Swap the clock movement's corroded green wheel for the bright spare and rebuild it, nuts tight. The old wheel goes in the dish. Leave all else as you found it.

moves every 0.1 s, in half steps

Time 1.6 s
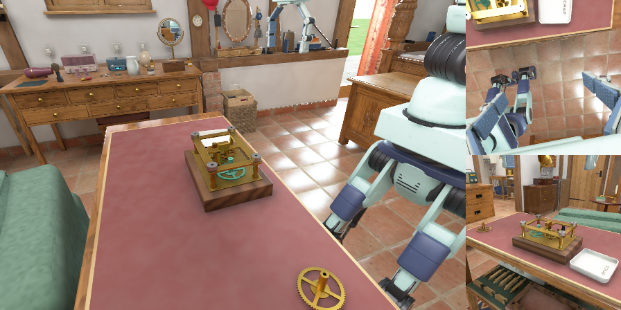C531 R542528447501600500454501589138e614437402

hold
B504498494
B513492479
B523486463
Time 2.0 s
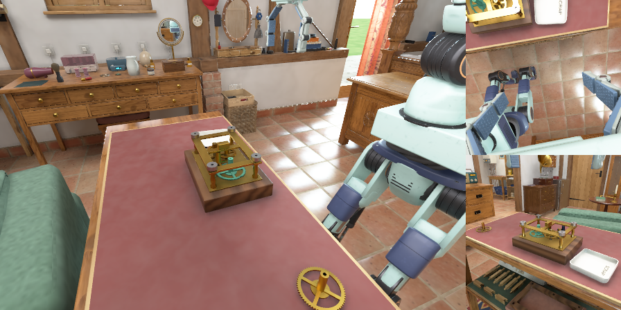C531 R540528451500600500457500590138e612437403

B528483456
B525485460
B515491475
hold
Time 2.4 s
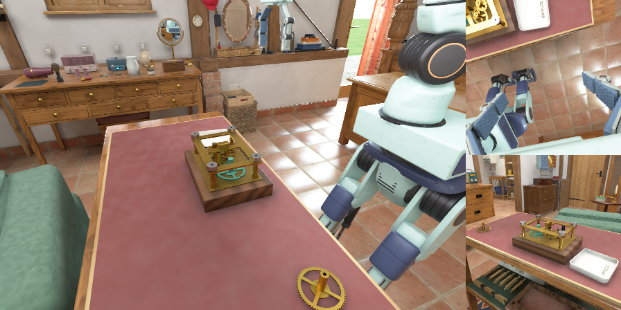C531 R534528462501600499466501594138e600437407

hold
hold
hold
hold
hold
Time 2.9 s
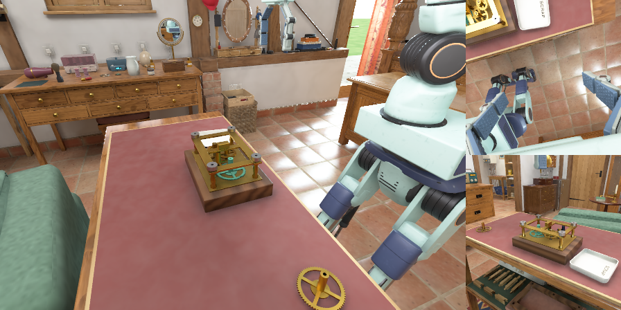C531 R535528461501600500466501594138e601437407

R494502492500524500460
R483504482501550502460
R463514458501578502460
R444522435500600500460
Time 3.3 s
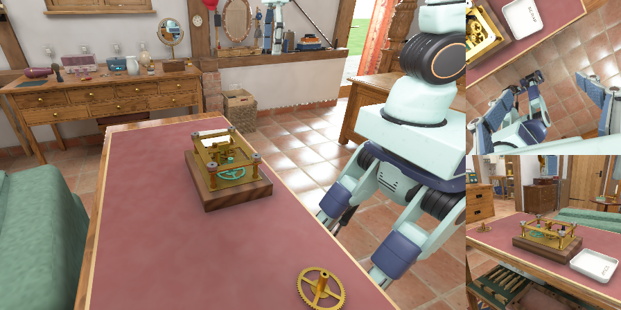C531 R532529459500600500492500600120e600437406

R432536419498608501460
R424546411498612501460
R423554408498614501460
R420560407498618501464
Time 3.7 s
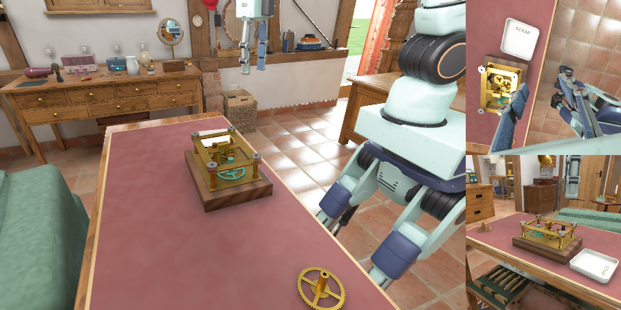C531 R515539438501600500575499566055e589439401

R426564411498618501500
R433564421499618503500
R452564443499620503500e444530451
R475564470499620503500
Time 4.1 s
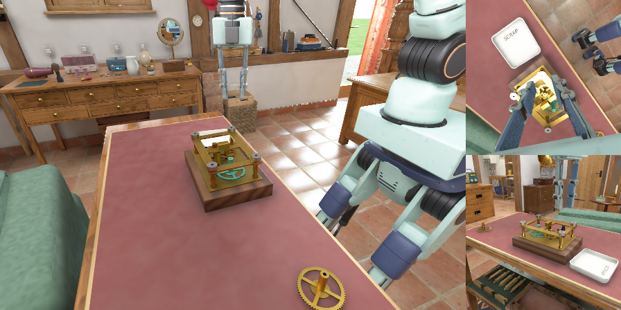C531 R502551422501600500600499495034e575446391

R491560489498618501500
R497556499498616501500
R498548501500618500500
R500538500500616500500
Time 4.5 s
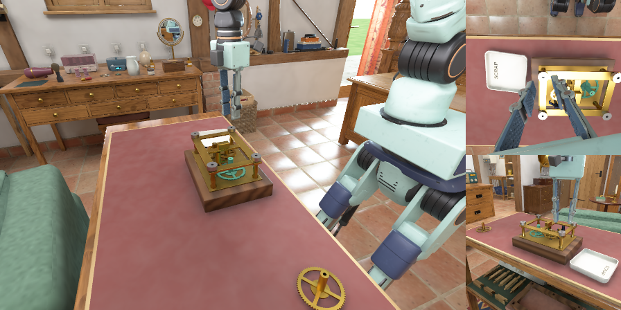C531 R500565420501600500549499413034e567452383

R502522499501596502500
R501510502501570502500
R500502500500540500500
R500502500
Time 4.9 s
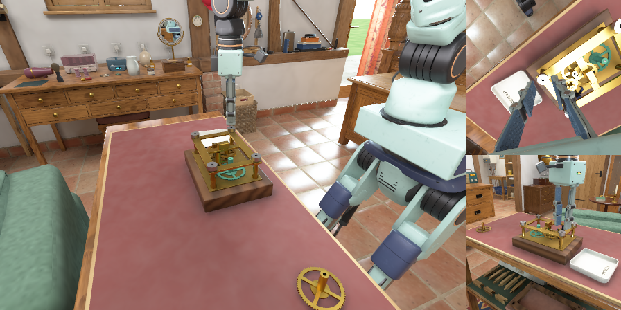C531 R500568420500600500496500400034e565455378

hold
hold
R500508500
R501516502
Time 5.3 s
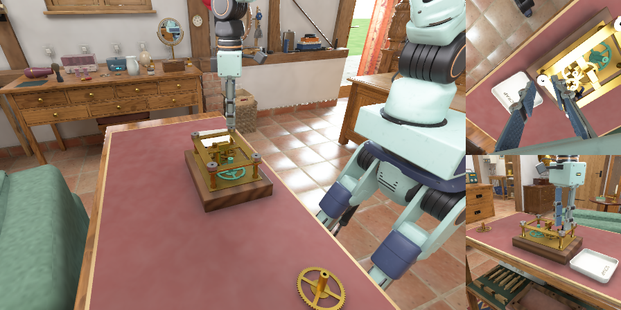C531 R500569420500600500495500400034e564456378

R501524502
R500528500
R502524499
R500514500500502500481
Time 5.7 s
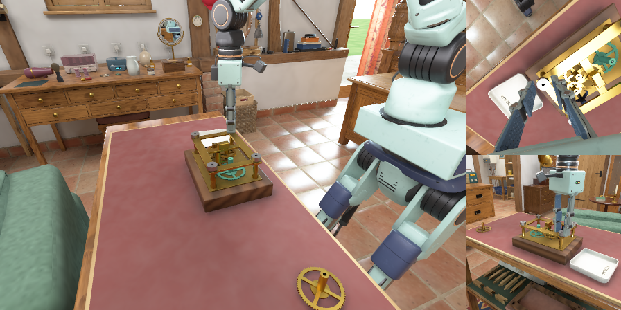C531 R500574420500600500495500400034e562458378

hold
R500502500500500500500
hold
hold
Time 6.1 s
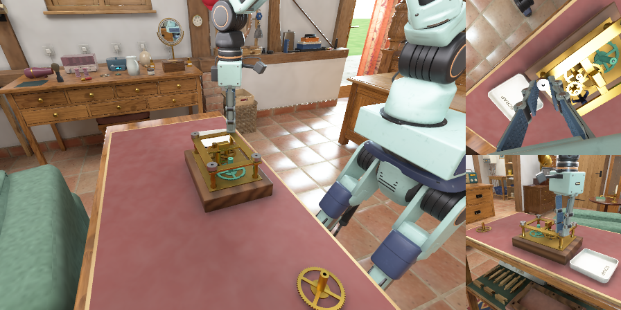C531 R500575420500600500495500400022e562458378

hold
R500500500500492500500
R500500500500450500500
R500500500500406500500
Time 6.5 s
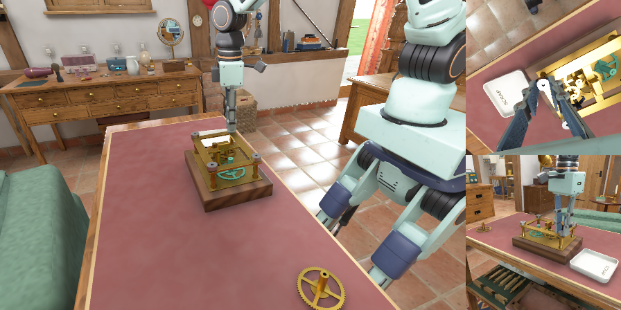C531 R500575420501600500520500402022e562457380

R501500502500386500500
R501500502500382500500
R501498502500382500500
R499498503500382500500
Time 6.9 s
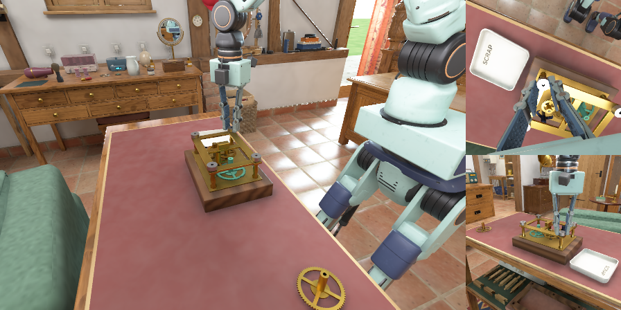C531 R500575420501600500589499454022e564454388

R499498503500382500500
R499498503500382500500
R499498503500384500500
R497498503500382500500
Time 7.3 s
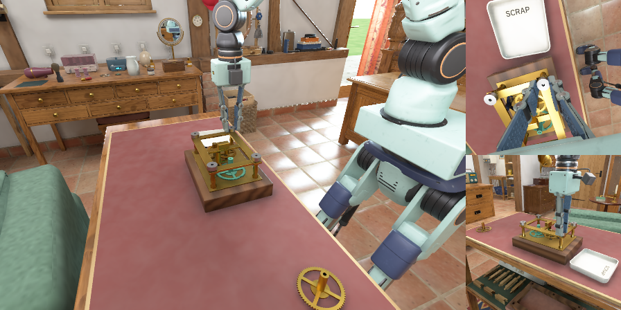C531 R501575420501600500591499541022e566451395

R497498503500382500500
R497498503500384500500
R497498503500382500500
R497498503500382500500
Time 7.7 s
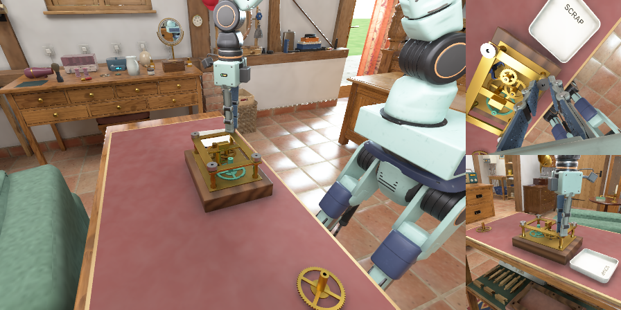C531 R501575420501600500536499593022e567450402

R497498503500382500500
R497498503500382500500
R497498503500384500500
R497498503500384500500
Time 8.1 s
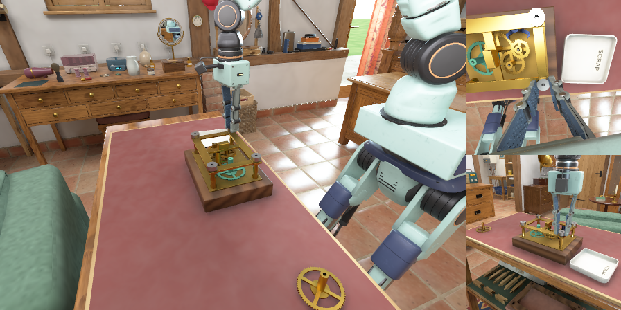C531 R501575420501600500450500587022e568450408

R497498503500382500500
R497496503500384500500
R497496503500404500500
R497496503500430500511
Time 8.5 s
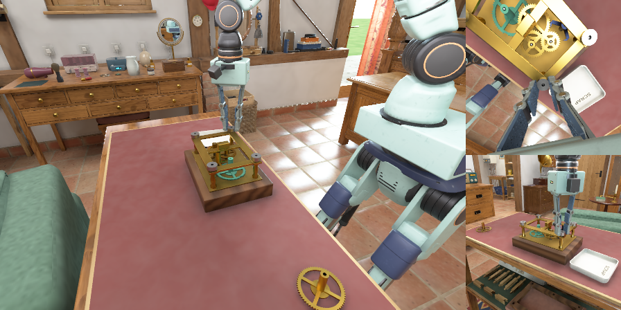C531 R501575420501600500402501522022e569450414

R497498503500462500500
R498498501500488500500
R501500497500498500500
R500500500
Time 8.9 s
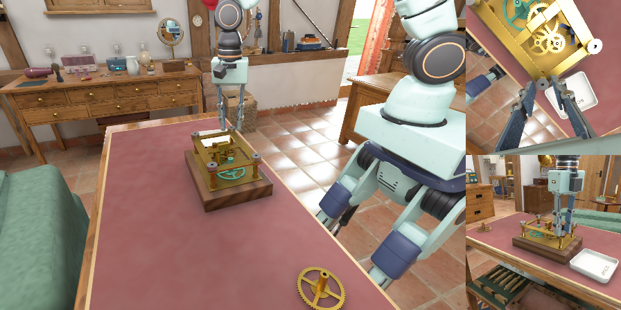C531 R500575420501600500400501505033e569450415

hold
hold
hold
R501502497500550500500
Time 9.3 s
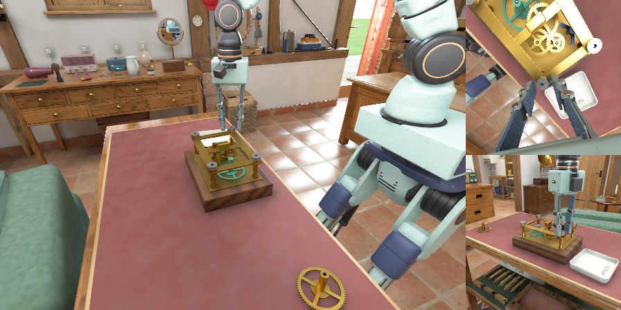C531 R500575421501600500400501509033e569450415

R503502497497600499500
R502500495497618499500
R501500497500618500500
R500500500500618500500
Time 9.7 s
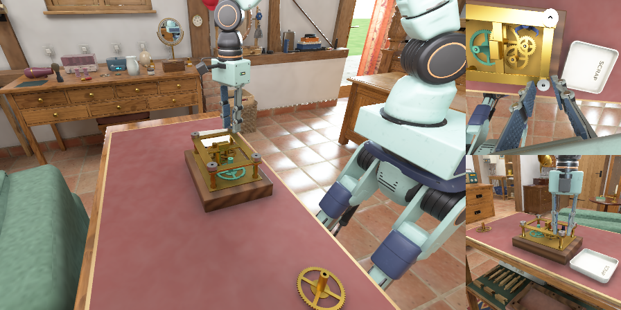C531 R501575420501600499435501576033e568450409

R500500500500618500500
R500500500500618500500
R500500500499618498500
R500500500499618498500
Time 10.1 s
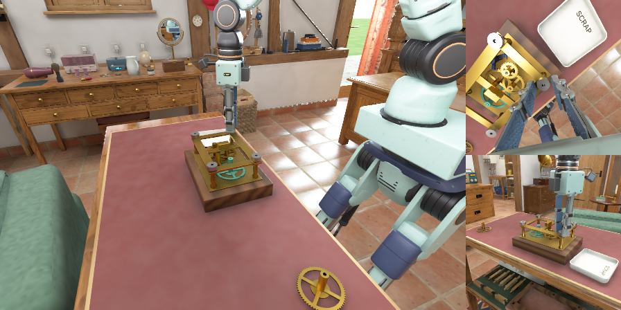C531 R501575420501600499530501595033e567450403

R500500500502618499500
R500500500502616499500
R500500500500616500500
R500502500500618500500
